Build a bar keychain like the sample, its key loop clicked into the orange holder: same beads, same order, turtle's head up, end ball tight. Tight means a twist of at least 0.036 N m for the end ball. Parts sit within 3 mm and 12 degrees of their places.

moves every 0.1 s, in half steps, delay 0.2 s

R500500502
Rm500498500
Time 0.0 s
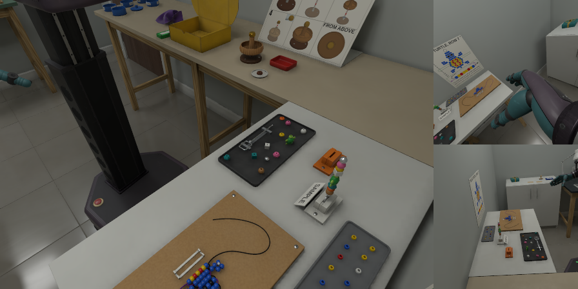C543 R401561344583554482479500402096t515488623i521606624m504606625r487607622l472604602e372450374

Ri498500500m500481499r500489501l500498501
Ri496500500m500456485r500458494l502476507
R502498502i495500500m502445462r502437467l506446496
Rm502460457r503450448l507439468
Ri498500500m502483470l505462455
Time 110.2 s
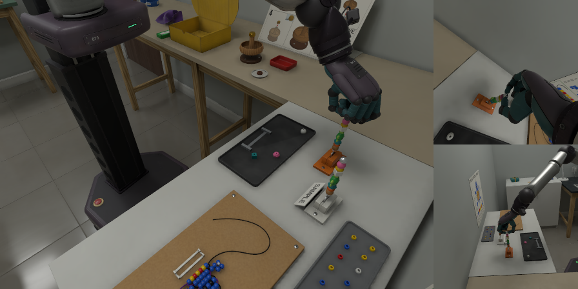C543 R565588356500600500568500427002t517534607i519558608m506544574r490540566l479539559e465498385

Rt501506497i501496497m500500497r500500497l500500497
Rl501500497
Rt501506498i501495498m500500497r500500497
Rt500505498m500500497r500500497l501501497
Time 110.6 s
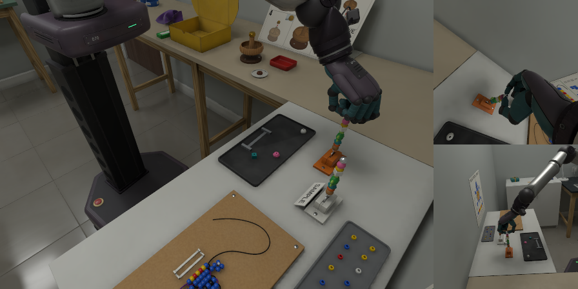C543 R565588356500600500568500427001t518534606i519557607m506544572r490540564l479539557e465498385

Rm500500497
Rm500500497r500500497l500500498
Rm500500497r500501497l500500498
hold
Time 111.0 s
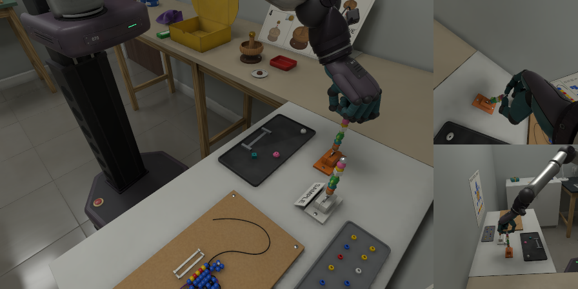C543 R565588356500600500568500427001t518534606i519557607m506544569r490540561l479540554e465498385

Rm500500497r500501498l500501498
hold
Rm500501498r499501498l500501499
hold
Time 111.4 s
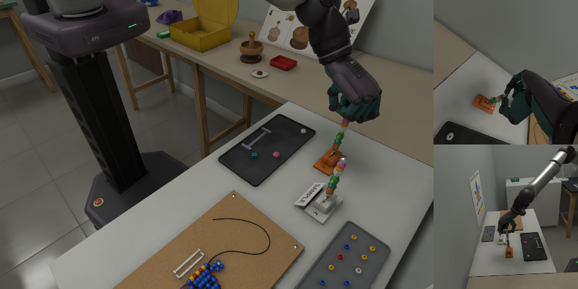C543 R565588356500600500568500427001t518534606i519557607m506544565r490541558l479540552e465498385

hold
Rm500501499r500502499l500501499
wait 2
Rt501503498i501498498m500499502r500499501l500499501
Rt500498500i500504500m500499503r500498502l500499502
Rt499498500i501505500r500498503l501499503
Rt496499500i504503500m500500503r500499503
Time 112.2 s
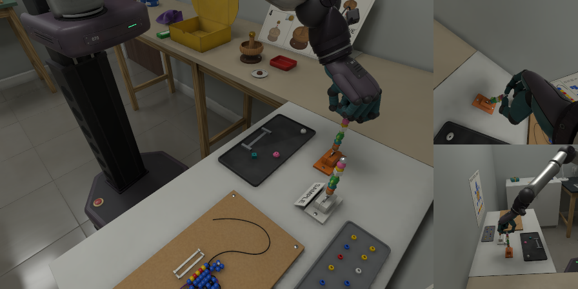C543 R565588356500600500568500427002t518534606i519557607m506545563r490543556l478541551e465498385

Rt492501500i507499500l501500502
Rt491502500i508497500m500500502r500500502
Ri504496500l500500501
Rt499504499i500495499m500500501
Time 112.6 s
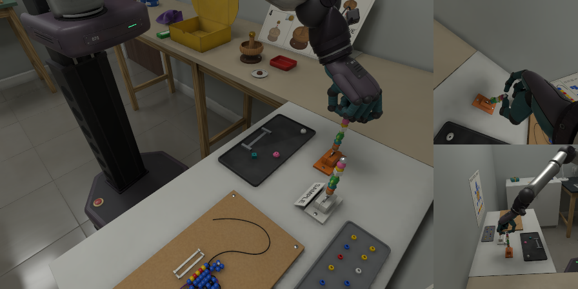C543 R565588356500600500568500427004t512533606i525560607m506545567r490541560l479540554e465498385

Rt504507498i497493498m500500501r500500501l500500501
Rt506508498i495492497m500500501
Rt506505499m500500501
hold
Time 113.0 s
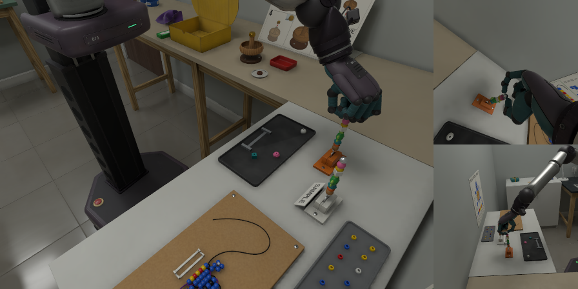C543 R565588356500600500568500427000t509537605i526554606m506544568r490541561l478540555e465498385

Ri497495497m500500501
Rt506505497i497495497r500500501
Rt506505497i496495497l501500501
Rt507505497
